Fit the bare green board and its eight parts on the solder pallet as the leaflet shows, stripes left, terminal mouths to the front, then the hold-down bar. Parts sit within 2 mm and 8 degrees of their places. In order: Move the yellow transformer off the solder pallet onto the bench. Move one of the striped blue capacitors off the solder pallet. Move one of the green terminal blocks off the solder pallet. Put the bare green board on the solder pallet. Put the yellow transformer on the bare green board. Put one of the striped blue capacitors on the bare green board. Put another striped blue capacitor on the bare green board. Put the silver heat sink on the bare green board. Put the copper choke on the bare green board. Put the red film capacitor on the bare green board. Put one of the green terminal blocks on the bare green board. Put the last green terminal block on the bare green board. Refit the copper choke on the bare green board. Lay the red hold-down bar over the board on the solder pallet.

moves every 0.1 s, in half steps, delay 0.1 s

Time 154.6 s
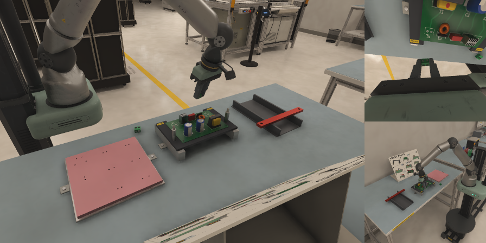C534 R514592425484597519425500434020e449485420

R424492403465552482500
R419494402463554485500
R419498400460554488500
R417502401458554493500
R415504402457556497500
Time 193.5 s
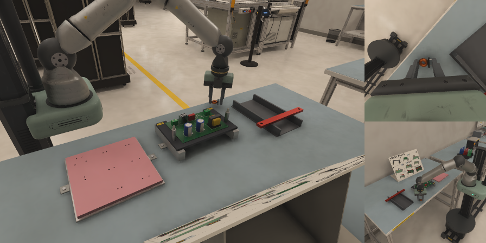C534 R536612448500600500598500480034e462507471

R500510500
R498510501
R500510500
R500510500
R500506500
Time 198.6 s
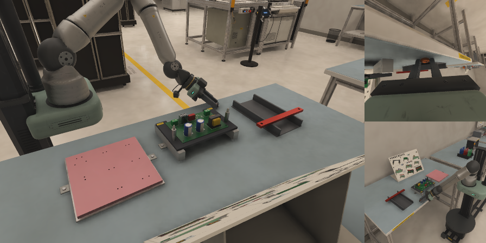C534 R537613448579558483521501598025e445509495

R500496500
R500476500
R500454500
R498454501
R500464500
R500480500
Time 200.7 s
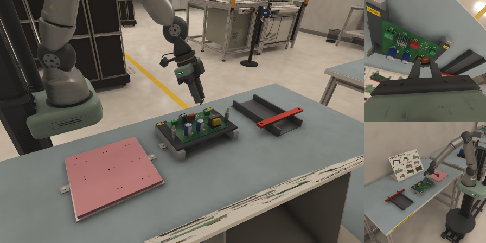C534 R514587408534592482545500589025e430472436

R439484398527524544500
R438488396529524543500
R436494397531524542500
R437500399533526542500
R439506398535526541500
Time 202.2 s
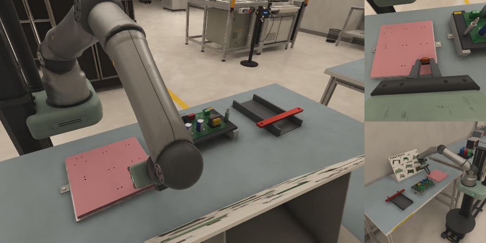C534 R477605345464571561586500551025e455518376

hold
hold
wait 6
R500502500
R501506502
R501508502
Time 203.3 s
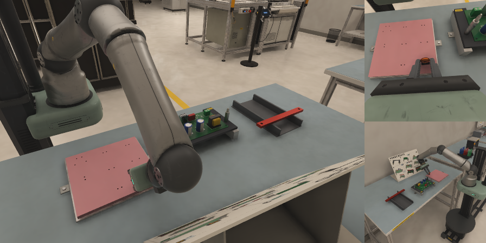C534 R477606345464571560586500551025e455519375

R501510502499502503500
R500510500
R502510499500500500500
R500500500500500500500
hold
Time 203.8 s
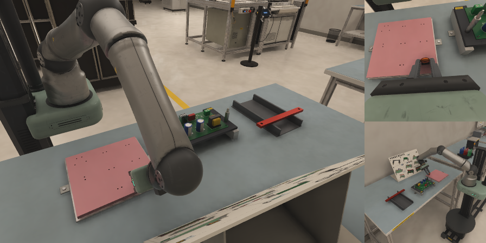C534 R477608346464571561586501551025e456520375

hold
hold
hold
hold
R502500499499500498500
R501498497499500496500
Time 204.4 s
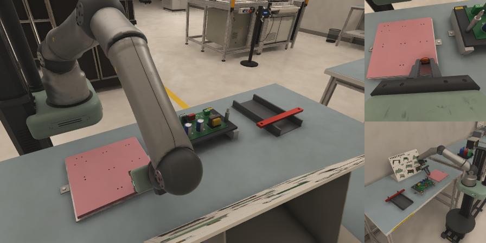C534 R477607346464571561586501551025e456520375

R501498497497498497500
R501502497497498497500
R502506499
R500508500
R500510500
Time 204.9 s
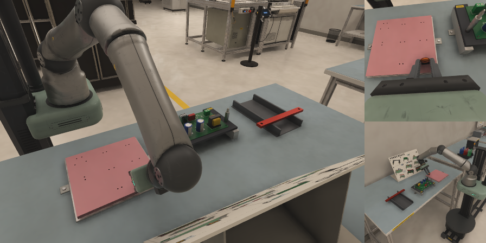C534 R478608345465573559586500551025e455518375

R500500500
hold
hold
hold
hold
hold
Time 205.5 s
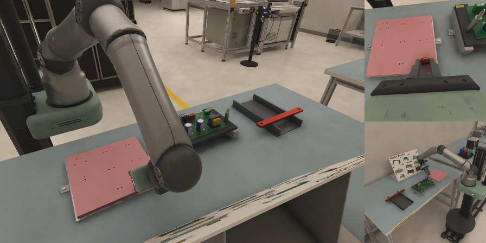C534 R478608345465573559586500551025e455518376

R500490500
R500482500
R498486501
hold
R500498500
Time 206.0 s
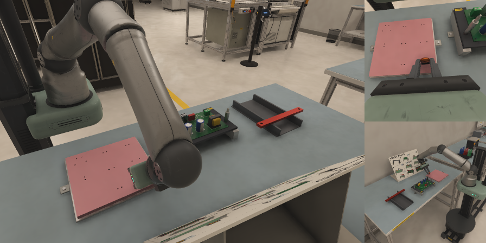C534 R477605345465573559586500551025e455517376

hold
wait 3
R500502500
R500508500497502499500
R500510500495502497500
R500508500
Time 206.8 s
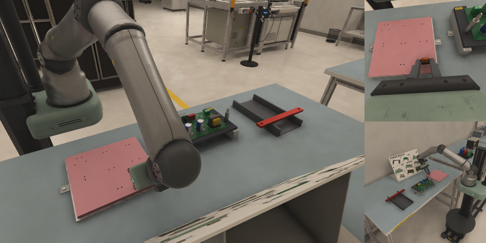C534 R477606345466574558586500551025e455517376

R502508499
R500510500
R500510500
R500510500
R500500500
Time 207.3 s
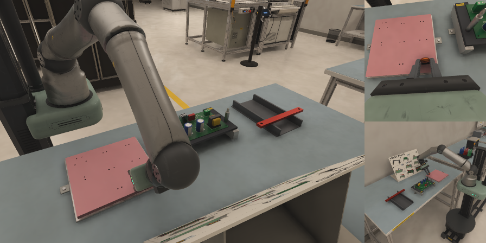C534 R478608345466574558586500551025e455517376

hold
hold
hold
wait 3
R500496500
R499494498500502500500
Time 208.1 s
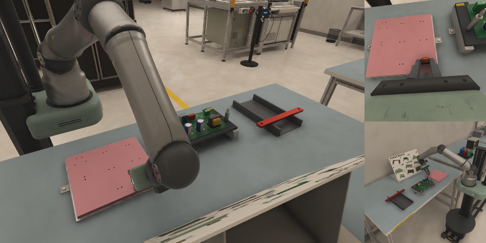C534 R478608346466574558586500551025e455517376

R497498497
R497504497
R499508498
R500510500
R500510500
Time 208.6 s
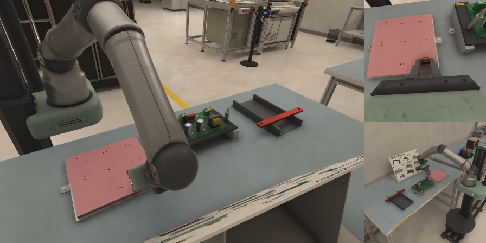C534 R477608345467574558587500550025e455517376

R500510500
hold
hold
R500504500497500499513
hold
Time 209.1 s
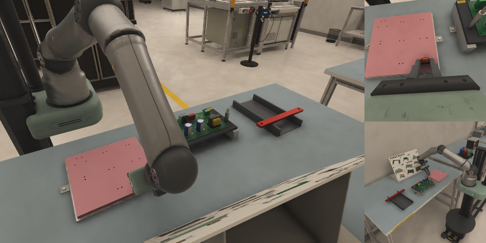C534 R477609345467574558587500550025e455518375

R500502500500500500500
hold
R498498501
R498478501
R500458500499498498500
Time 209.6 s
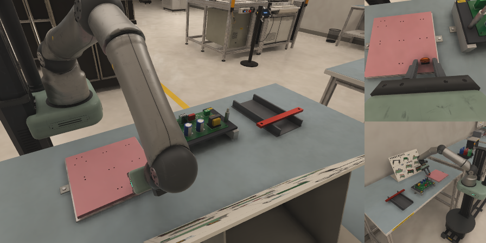C534 R477609345467575558587500550038e455518376

R498452501494486496500
R496458499489472493500
R496470499484458489500
R493484498482444483489
R495492497483438480500
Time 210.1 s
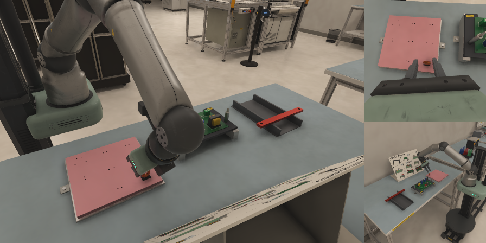C534 R476599345461582541571499570038e453507383

R496496495482438478500
R499498496486438475500
R499498498489438474500
R502498499493438473500
R503500501497438472500
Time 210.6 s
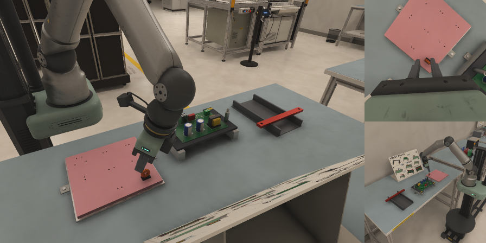C534 R475598344467594507519500598027e447492395

R503500503499440471500
R503502503501440472500
R504502505506444473500
R504502505507450477500
R503502503507462483500
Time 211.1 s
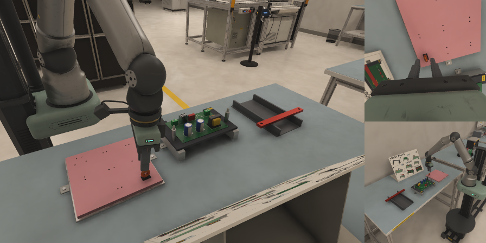C534 R476598345493600497464500593027e433482397

R503502503505474490500
R501502502503486495500
hold
R500500500
hold
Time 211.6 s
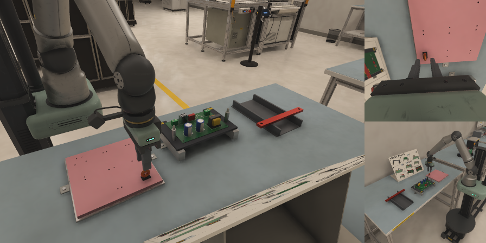C534 R477599346500600499449501586027e428481394

hold
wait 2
R500524500502498499500
R502546499
R502548499
R500538500
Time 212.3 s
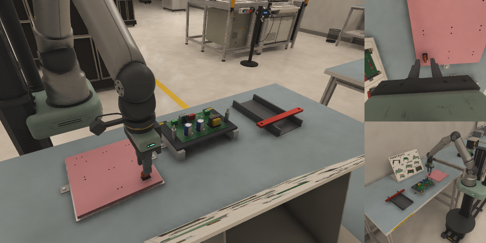C534 R477604345500600500448500585027e430483392

R500522500
hold
hold
R500500500500500500473
R500500500
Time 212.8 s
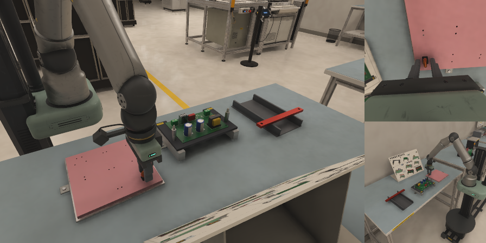C534 R477609346500600500448500586027e432485390

hold
hold
R500496500
R500476500
R500454500
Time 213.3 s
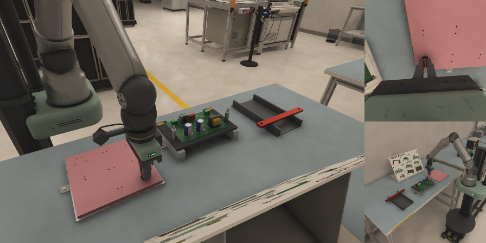C534 R477608346500600500448500586008e432485390

R500452500
R500464500
R500482500
R500494500
hold
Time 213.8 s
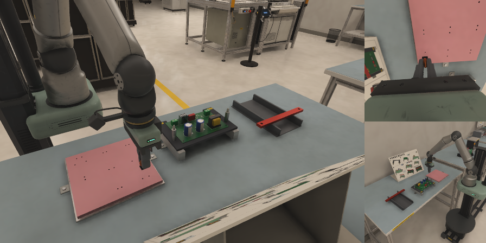C534 R477599346500600500448500586008e428481394

hold
R511484520
R524466541
R537446560
R542434568
R546428575
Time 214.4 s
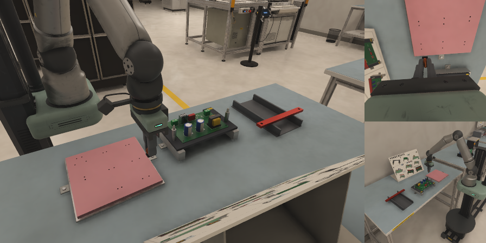C534 R482592353500600500448500586008e427478400

R547428577
R549432579
R550436580
R551442584
R554450587500502500500
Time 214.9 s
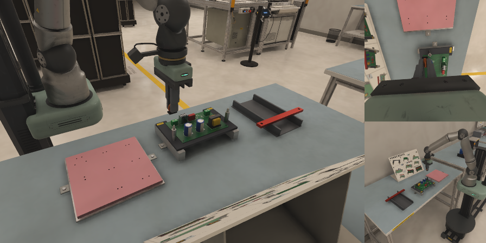C534 R495573375500600500448500586008e424472413

R558468593
R559492594
R552528586
R545560573e546520500
R535586554
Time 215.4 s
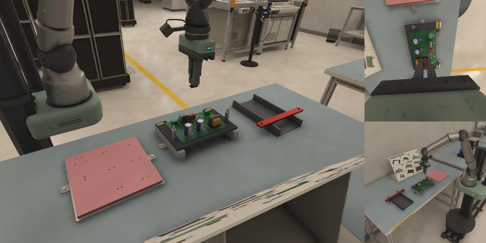C534 R510568399500600500449500586008e429473419

R523598537
R512592523
R506576511
R503554503
R503536501
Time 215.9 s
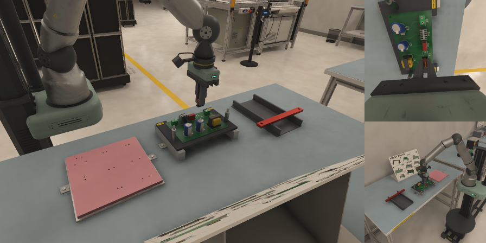C534 R516592409500600500449500586008e442480418

R501524502
R501520502
R501512502
hold
hold
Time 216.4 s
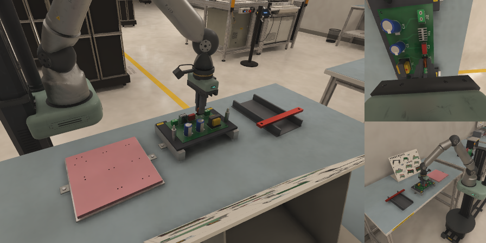C534 R516599409500600500449500586008e446483417

hold
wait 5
R500502500
R500506500500502500500
R500508500
R500510500
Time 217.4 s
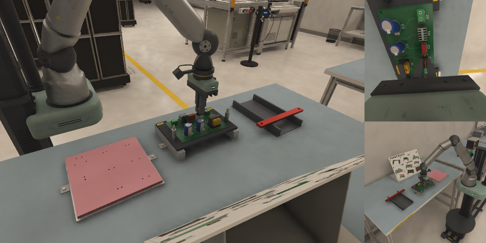C534 R516599409500600500449500586008e446483417

R499510498
R500508500
R500508500502500499500
R500510500
hold
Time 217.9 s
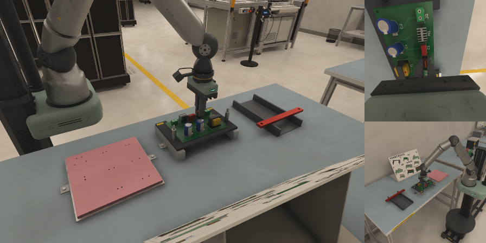C534 R516602409500600500450500586008e447484417

R500500500
hold
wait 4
R500500500500500500512
hold
hold
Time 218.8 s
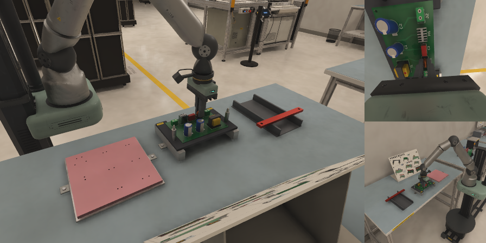C534 R516602409501600501450500586008e448484416

hold
R500498500
R500482500
R502460499
R517446501
R536446501501500497500
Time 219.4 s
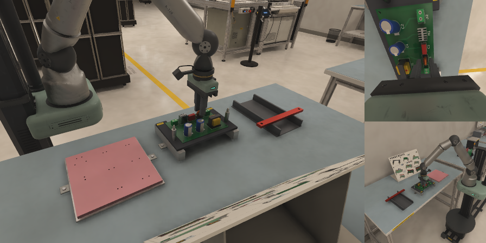C534 R516598409501600501450500586020e445483417

R568458503504500494500
R596468504507500489520
R613482503506500487500
R617492504508500485500
R620502505510500484500
